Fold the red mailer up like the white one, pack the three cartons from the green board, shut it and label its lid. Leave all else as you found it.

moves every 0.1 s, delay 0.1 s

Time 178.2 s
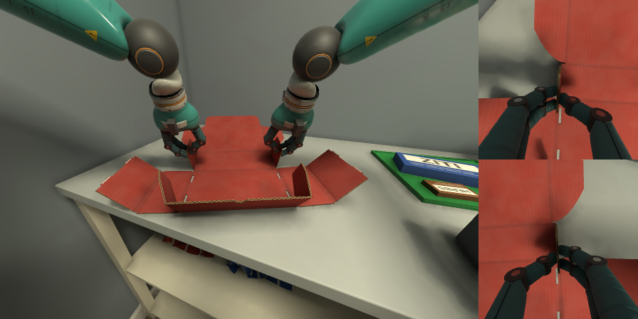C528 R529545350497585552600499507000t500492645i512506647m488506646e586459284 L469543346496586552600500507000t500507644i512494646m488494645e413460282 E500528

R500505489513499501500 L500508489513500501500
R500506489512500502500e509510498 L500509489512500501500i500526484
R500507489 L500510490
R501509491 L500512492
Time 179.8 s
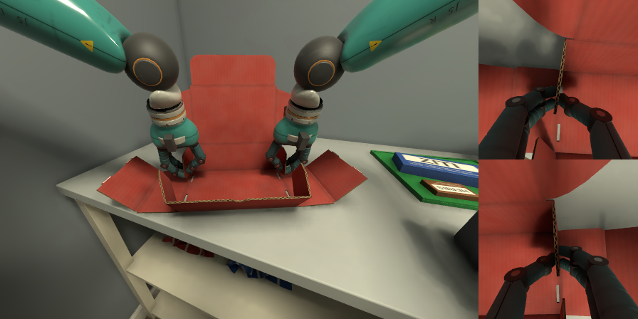C528 R530552339498594533600500508000t500493644i512506645m488507647e585460285 L470551335498594533600500507000t500505642i512493644m488491648e413462283 E500528

hold
R501511502 L498510503
R501514502 L498513503
R501517502 L499516503
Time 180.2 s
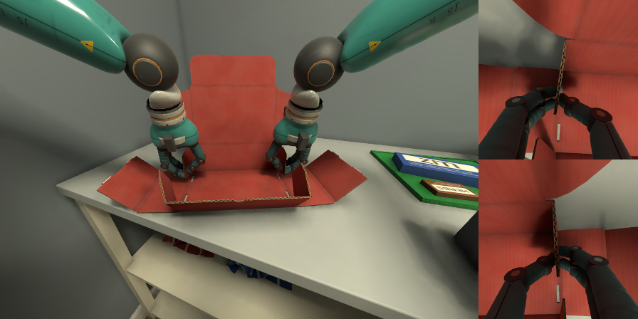C528 R530553339498594533600500508000t500493644i512506645m488507647e585460286 L470552335498594533600500507000t500505642i512493644m488491648e413463283 E500528

R500518503 L499517504
R501516502 L499515503
R501514501 L499513502
R501513501
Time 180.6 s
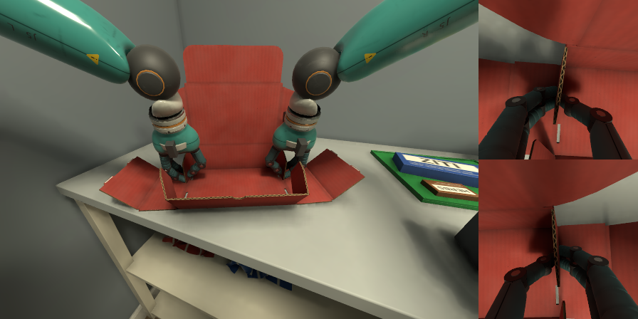C528 R530556340498594533600500508000t500493644i512506645m488507647e585462286 L470554335498594533600500507000t500505642i512493644m488491648e414465284 E500528

hold
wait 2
R501512501t500527483i500477488m500476486
R501510501t500513494i500489496m500488495
R501509501t500499500i500500501m500501500
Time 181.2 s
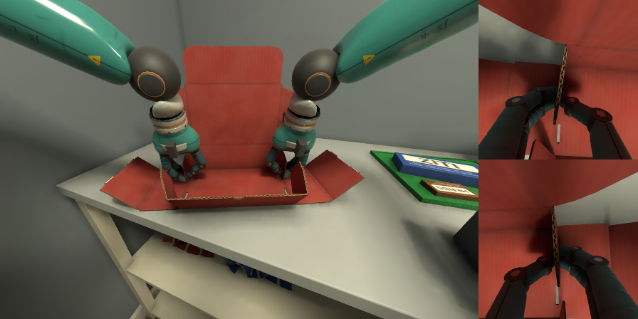C528 R530556340498594533600500508000t500493644i512506645m488507647e585462286 L470554335498594533600500507000t500505642i512493644m488491648e414465284 E500528

R501506501t500498500i500501500m500502500
R501496501t500497500i500502500m500503500
R501483501t500497499i500503499m500505500e501486498
R501471503t500490500i500510500m500512500
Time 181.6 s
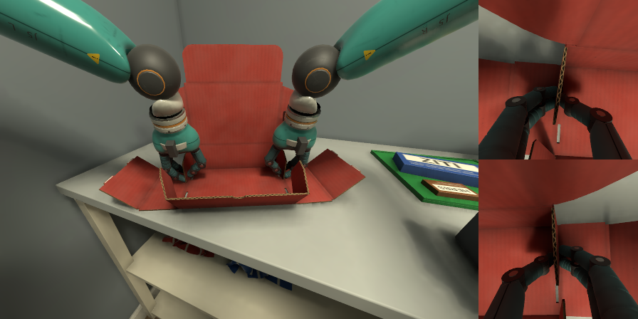C528 R530554339498595531600500508002t500489645i512509646m488509647e585461286 L470554335498594533600500507000t500505642i512493644m488491648e414464283 E500528

R501468502t500481501i500518501m500518500
R501470501t500482501i500519501m500518500
R504472501499501501500
R519479498498501506500
